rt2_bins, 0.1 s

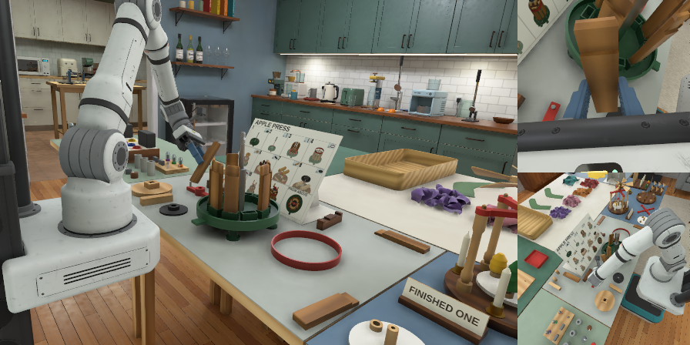R 426 159 149, 10 -76 -65, -82 -43 38, 35. Base. Camera -151 -797 428, 63 73 -26, 77 -63 7

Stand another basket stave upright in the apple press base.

0 124 110 133 121 107 124 197 128 128 128
